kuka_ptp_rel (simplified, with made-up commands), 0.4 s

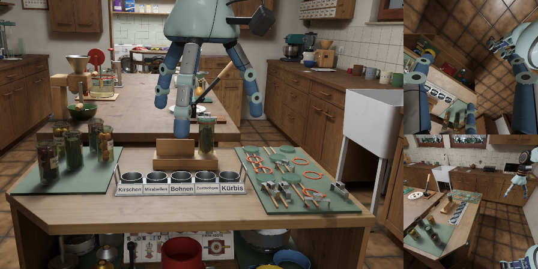R joints 70 5 99 8 73 -163, 156 -392 358, 0 0 -100, 0 100 0, 142, tips 0 -82 147, 71 41 147, -71 41 147. Torso joints 268. Base. Camera -271 -270 465, 91 -27 -30, -27 -96 3

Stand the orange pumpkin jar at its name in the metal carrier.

GRIP(118.1)
SET_thumb({thumb_x 0.0, thumb_y 15.1, thumb_z -0.6})
SET_index({index_x -13.6, index_y -7.8, index_z -0.5})
SET_middle({middle_x 13.6, middle_y -7.8, middle_z -0.5})
